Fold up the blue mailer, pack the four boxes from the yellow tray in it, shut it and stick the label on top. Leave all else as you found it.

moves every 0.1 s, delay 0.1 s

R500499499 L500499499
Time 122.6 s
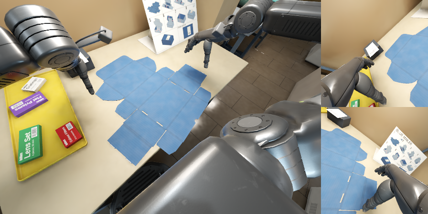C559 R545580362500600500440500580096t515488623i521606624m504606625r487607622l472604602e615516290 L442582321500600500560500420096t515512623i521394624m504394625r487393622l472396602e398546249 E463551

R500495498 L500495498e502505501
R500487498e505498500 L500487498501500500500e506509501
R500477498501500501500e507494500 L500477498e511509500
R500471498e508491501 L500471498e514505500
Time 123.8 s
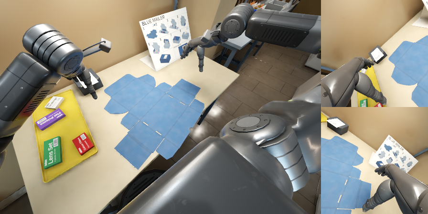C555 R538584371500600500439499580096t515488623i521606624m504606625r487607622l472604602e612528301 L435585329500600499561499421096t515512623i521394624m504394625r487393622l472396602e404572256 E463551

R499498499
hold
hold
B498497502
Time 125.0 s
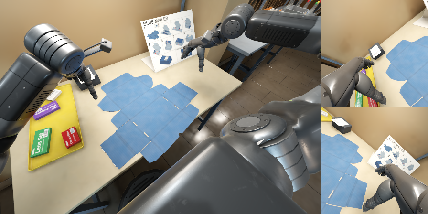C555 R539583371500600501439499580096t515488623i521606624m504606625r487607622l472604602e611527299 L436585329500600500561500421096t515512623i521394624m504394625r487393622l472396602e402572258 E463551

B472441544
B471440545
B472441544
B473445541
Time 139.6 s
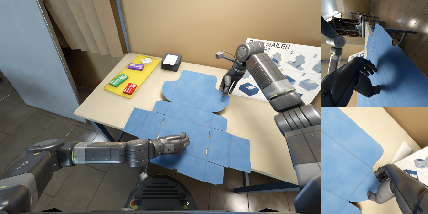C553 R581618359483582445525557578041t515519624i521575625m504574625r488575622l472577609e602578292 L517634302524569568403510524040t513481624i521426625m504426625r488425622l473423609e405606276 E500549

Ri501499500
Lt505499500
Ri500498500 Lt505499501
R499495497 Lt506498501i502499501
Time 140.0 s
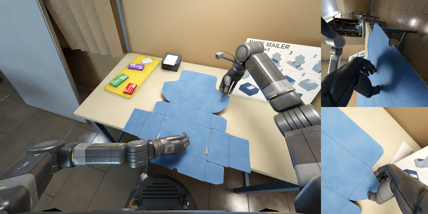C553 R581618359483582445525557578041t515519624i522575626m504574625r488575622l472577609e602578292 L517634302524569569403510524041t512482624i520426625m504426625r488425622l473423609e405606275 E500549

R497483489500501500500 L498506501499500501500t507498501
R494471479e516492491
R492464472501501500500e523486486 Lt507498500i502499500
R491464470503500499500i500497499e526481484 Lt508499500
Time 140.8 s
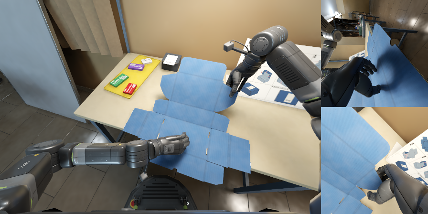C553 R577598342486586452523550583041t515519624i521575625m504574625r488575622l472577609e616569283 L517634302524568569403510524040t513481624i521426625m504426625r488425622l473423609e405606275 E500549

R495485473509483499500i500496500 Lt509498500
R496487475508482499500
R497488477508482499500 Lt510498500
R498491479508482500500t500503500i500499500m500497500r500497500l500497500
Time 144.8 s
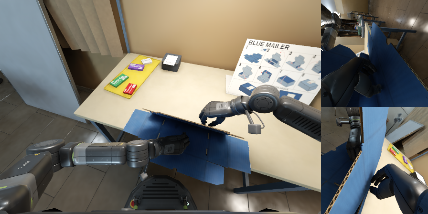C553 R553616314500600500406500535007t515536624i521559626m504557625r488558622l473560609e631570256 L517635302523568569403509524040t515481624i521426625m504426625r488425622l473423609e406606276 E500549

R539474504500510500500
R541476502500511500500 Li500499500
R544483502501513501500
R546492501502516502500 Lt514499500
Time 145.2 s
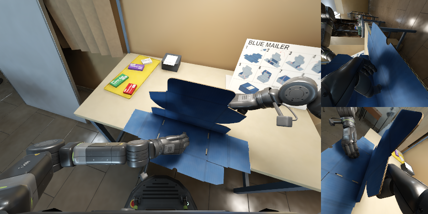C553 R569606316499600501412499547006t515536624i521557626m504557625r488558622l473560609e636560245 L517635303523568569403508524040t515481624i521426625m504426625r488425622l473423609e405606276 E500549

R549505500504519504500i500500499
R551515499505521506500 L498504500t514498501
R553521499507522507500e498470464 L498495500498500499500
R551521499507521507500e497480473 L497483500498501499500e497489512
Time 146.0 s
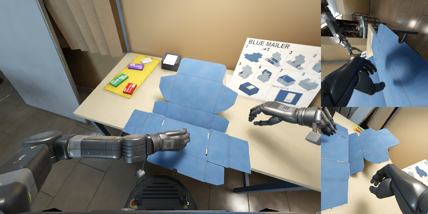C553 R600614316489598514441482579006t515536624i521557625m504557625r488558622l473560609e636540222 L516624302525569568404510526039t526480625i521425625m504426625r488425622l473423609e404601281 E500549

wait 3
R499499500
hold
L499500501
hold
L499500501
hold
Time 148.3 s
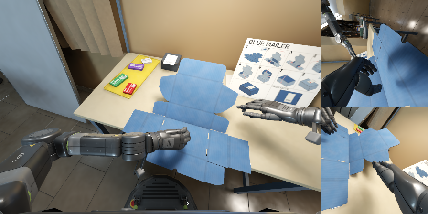C553 R600614316489598514441482579000t548589590i528622615m505558612r487570617l467578604e636540222 L516623303525570567404509526039t516480625i521425625m504426625r488425622l473423609e404599282 E500549

Rt489493503i500492504m500494472l508477459
Ri500494503m500500493l503499480
Rt499498501m500501495l501501494
B498500496
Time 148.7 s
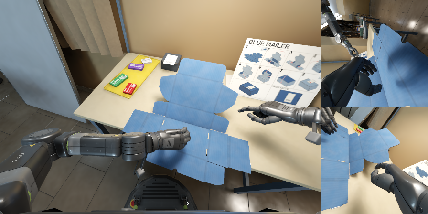C553 R600614316489598514441482579000t533580595i529612620m505540569r490538560l478537558e636540222 L516623303525570567404509526039t516480625i521425625m504426625r488425622l473423609e404599282 E500549

Rt500498500 B491502484
Rl500500499 B481504467
B471506451
B465508441
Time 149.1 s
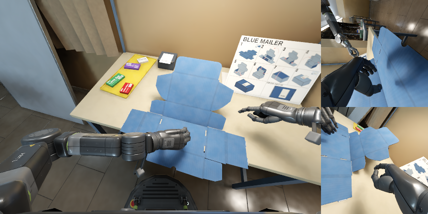C554 R600614315489599513441483579000t533578595i529610621m505541564r490538559l478537555e636539215 L516623302525570567404509526039t516480625i521425625m504426625r488425622l473423609e405599280 E500549

B463509437
B465508439
B470506448
B479505462
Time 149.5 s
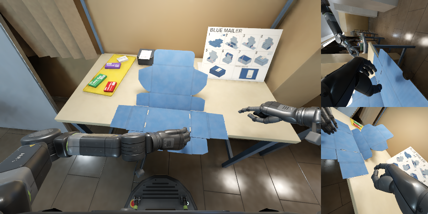C553 R600613316489598514441482578000t533578595i529610621m505541564r490538559l478537554e636540223 L516623303525570567404509526039t516480625i521425625m504426625r488425622l473423609e404599283 E500549

B489503480
hold
hold
hold
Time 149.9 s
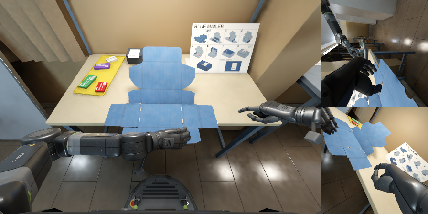C553 R600614316489598514441482578000t533578595i529610621m505541564r490538559l478537554e637540224 L517623303525570567404509526039t516480625i521425625m504426625r488425622l473423609e405599283 E500549

hold
hold
hold
hold
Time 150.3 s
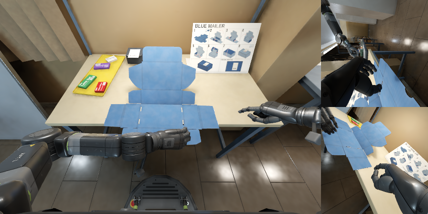C553 R600614316489598514441482579000t533578595i529610621m505541564r490538559l478537554e636540223 L516623303525570567404509526039t516480625i521425625m504426625r488425622l473423609e404599282 E500549

hold
R489513485500505500500 L491500514493498502500t499503499i500498500m500497500r500498500l500498500
R479525470499511499500 L484500527486496504500t499508499i500493500m500493500r500493500l500494500
R478524468499511499500 L483498528485496503500i500494500
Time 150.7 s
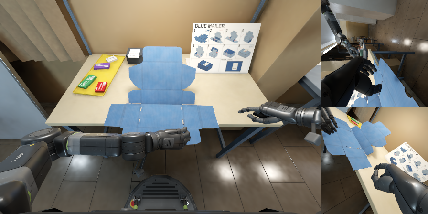C553 R598617312490598514444483581000t533578595i529610621m505541564r490538559l478537554e635536221 L514624306522574564403509524042t515481624i521424625m504424625r488424622l473422609e402594285 E500549

R484513480500507500500e497484503 L489499518490497502500t500505500l500495500
R491507490e498488506 L494499510495498501500l500498500
R494505492500503500500e497481516 L496499507496499501500
R494506493 L495500507496499501500
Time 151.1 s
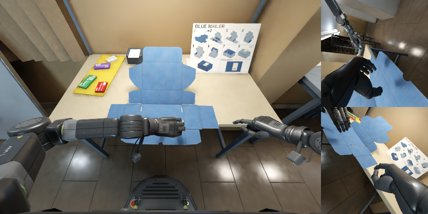C553 R593623304492599515452483586000t533578595i529610621m505541564r490538559l478537554e634529224 L511624312518582554402509519054t515488624i521419625m504419625r488418622l473416609e401589288 E500549

R492505493500502500500 L495500508496499501500
R492506493500503500500 L495500507496499501500
R493506492500503500500 L495499507497499501500
R493506492500503500500e499497512 L495499506497499501500
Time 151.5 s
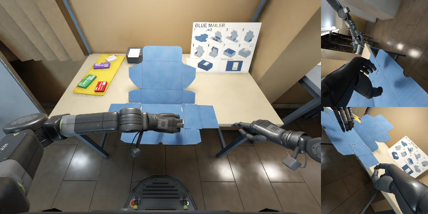C553 R591625301492599515455483588000t533578595i529610621m505541564r490538559l478537554e632520234 L509624314516585550402509517054t515488624i521419625m504419625r488418622l473416609e400586289 E500549

R494506492500503500500e500501507 L495499506496499500500
R494506492e501502506 L496500506496499500500
R493507490499503500500e500503507 L494500509496498501500
R484516480500507500500e503510514 L489499519490497503500
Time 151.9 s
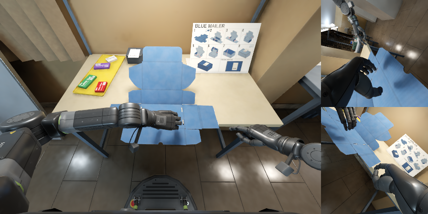C553 R589628299493599515458483589000t533578595i529610621m505541564r490538559l478537554e631521236 L507624317515587546402509516054t515488624i521419625m504419625r488418622l473416609e400585289 E500549

R474528466500511500500e508530515 L481501531483495505500
R464534463503510502500 L477501540479494505500
R458531471509505504500 L476501541478493505500
R453525484515498507500 L477501541478493505500
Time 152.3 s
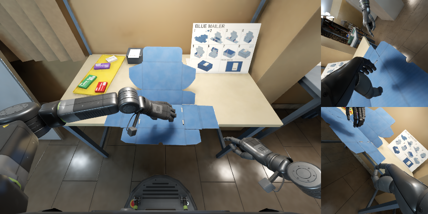C553 R580637288493598517468482593000t533578595i529610621m505541564r490538559l478537554e635532240 L501625327508595529401506508054t515488624i521419625m504419625r488418622l473416609e400577293 E500549

R452519494518493509500 L477503539479494505500
R453517501520490510500 L483514528485496503500
R453516502520489511500 L490527515491498502500
R454516502520489510500 L495529504
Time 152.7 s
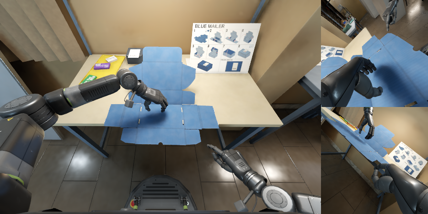C553 R561646285481591538466458584000t533578595i529610621m505541564r490538559l478537554e637562229 L492627341501600503400501500054t515488624i521419625m504419625r488418622l473416609e405575297 E500549

R454516502520489510500 L498519501
R454517502520489510500 L499509500
R454517503520489510500
R457514509517490509500
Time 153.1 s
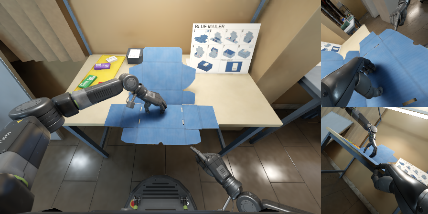C553 R543652287462573557463432563000t533578595i529610621m505541564r490538559l478537554e628588221 L492634342500600500400500499054t515488624i521420625m504420625r488418622l473416609e407579298 E500549

R463511515514492507500 Li500498500
R473505524509495504500 Lm500498501
R483499528e489515518
R492485522500499500500e501501512 Lt500499501i500498501m499498501
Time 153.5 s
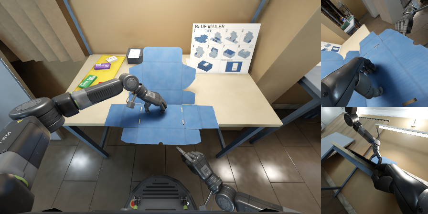C553 R527656294449556565465417543000t533578595i529610621m505541564r490538559l478537554e617605226 L492634342500600500400500499054t515488624i521420625m504419625r488418622l473416609e408579298 E500549

R498473510
R501464506498499498500 L498508500500499500500t499498501
R502462509496499497500 Li500497500
R502463515494498496500i500504499
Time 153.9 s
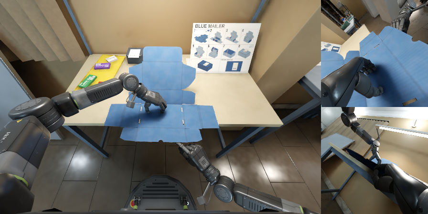C553 R526648298449557564464418544000t533578595i529607622m505541564r490538559l478537554e620602226 L492634342500600500400500499054t515488625i521420626m504419625r488418622l473416609e407578298 E500549

R503466519493498495500i500505498 L498509499t499499500m500498500
R503471523493498494500i500506498e507489505
R502475525493498494500i500507498e508488518
R501481529492497494500e511484534
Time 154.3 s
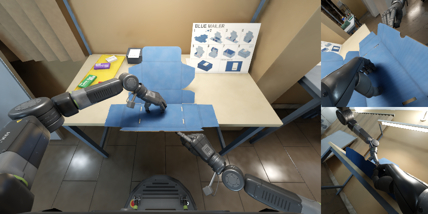C553 R527635305452568556456426551000t533578595i529603624m505541564r490538559l478537554e624595229 L492634342500600501400500498055t515487625i521417625m503418625r488418622l473416609e407578298 E500549

R502487532492497493500i499509497 Li500501500e499501500
R503493535491498492500i499509497 Lt501500499
R504500535491499492500i499509497 Lm501500500
R504504529493499493500i499509496 Lt501500500i500502501m501500501
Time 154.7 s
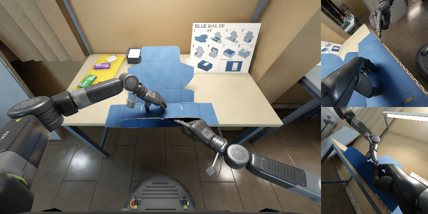C553 R528630316457577546446437556000t533578595i530608622m505541564r490538559l478537554e628586247 L492634342500600501400500498055t514487624i521417625m503418625r488418622l473416609e407577298 E500549

R503504517496500496500i498509496 Lt501500500i500502500
Lm501501501
Ri497504498 Li500502500
Ri498502499 Lt502500501i500502500
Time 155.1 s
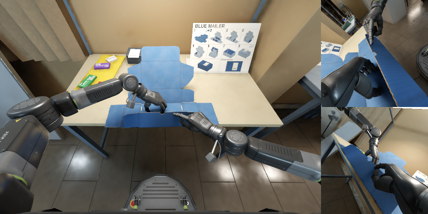C553 R529631321459581542443442558000t533578595i530616619m505541564r490538559l478537554e628584251 L492634342501600501400501498055t514487624i521418625m504418625r488418622l473416609e407578297 E500549

R501502502i498501499 Li500502500
R503503509499498500500i498498501 Lt502500501
R506503515499496499500i497497502
R506502514499497499500i497495503 Lm500501500
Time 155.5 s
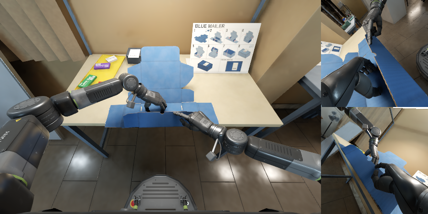C553 R530631324458581541441442556000t533578595i530617618m505541564r490538559l478537554e628583253 L492634342501600501400501498053t514487624i521420625m504418626r488418622l473416609e407577298 E500549

R503502507i497495502 Li500499500
R501502503499500500500i497494502
Ri497494502 Lt502501500
Ri498495502
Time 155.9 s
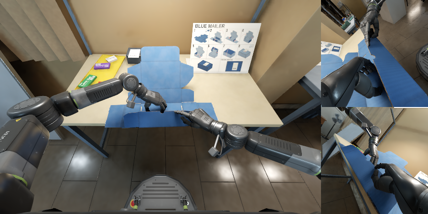C553 R530631326458581540440442555000t533578595i529614619m505541564r490538559l478537554e628582253 L492634342500600501400500498053t515487624i521419625m504418625r488418622l473416609e407577298 E500549

Ri498495502
R500501496500501501500i498494502e501500497
R499501486502502503500
R498500476504502505500i499493503 Lt502502501m500502500
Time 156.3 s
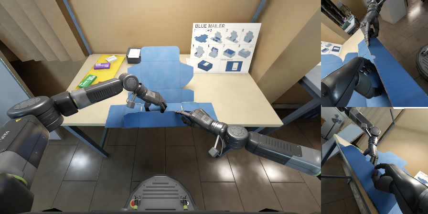C553 R530631325457581541441441555000t533578595i528613620m505541564r490538559l478537554e628582253 L492634342501600501400501498053t515487624i521419625m504418625r488418622l473416609e407577297 E500549

R498500471505502506500i500493503 Li500499500
R498502472505501505500i500489504
R498508474505501504500i501490504
R499513477504501503500i501489504 Li500498500
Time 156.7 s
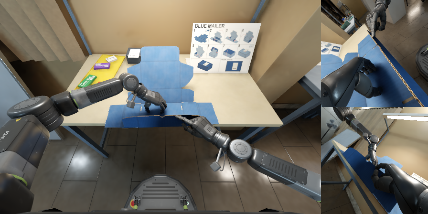C553 R529630314451572549448431550000t533578595i527616619m505541564r490538559l478537554e625595232 L492634342500600501400500498053t515487625i521420625m504419625r488418622l473416609e407577298 E500549

R501517477503501503500i501488504e452548422 Lt503502500
R504518479502500502500i501487505
R514516486498496496500i500484506
R526512496494491490500i498483507
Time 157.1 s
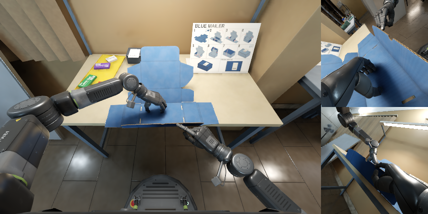C553 R531634306447568551450427547000t533578595i533619617m505541564r490538559l478537554e609608207 L492634343500600501400500498053t514486624i521418625m504419625r488418622l473416609e408577298 E500549

R534508505491488486500i496482507 Li501499500
R535506508489488485500i495481507 Lt504503501m500499501
R532502507489488485500i497495502 Lt504503501i501500501
R531500506490487486500i499506498
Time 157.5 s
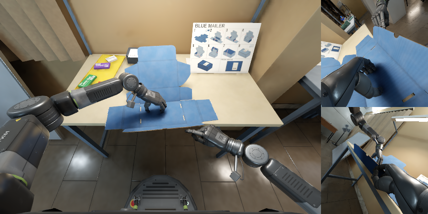C553 R543636307453581536433441545000t533578595i530601624m505541564r490538559l478537554e622597216 L492634342500600501400500498053t515488624i521419625m504421625r488418622l473416609e407577298 E500549

R531500506490487487500i499509497 Lm499497501
R530500508491487487500i500507498 Li500499500m499496500
R526501515492488488500
R520501523494488489500
